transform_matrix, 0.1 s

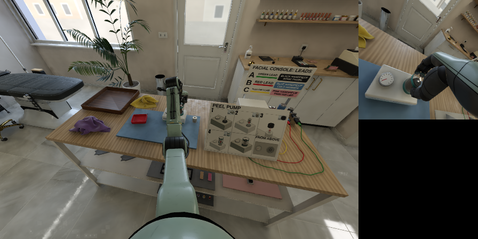R 874 37 145, 0 0 -100, 92 -39 0, 47, tips 19 25 149, 31 90 150, 8 92 150, -14 51 67. Camera 114 4 691, 75 3 -66, 4 -100 0
matrix: 0.391 0.920 -0.001 0.874 0.920 -0.391 -0.002 0.037 -0.002 0.000 -1.000 0.145; gripper: 0.047; thumb: 0.019 0.025 0.149; index: 0.031 0.090 0.150; middle: 0.008 0.092 0.150; ring: -0.014 0.051 0.067

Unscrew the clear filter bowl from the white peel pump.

matrix: 0.061 0.998 0.000 0.873 0.998 -0.061 -0.002 0.036 -0.002 0.000 -1.000 0.145; gripper: 0.032; thumb: 0.020 0.050 0.143; index: 0.030 0.078 0.148; middle: 0.008 0.081 0.147; ring: -0.013 0.051 0.067
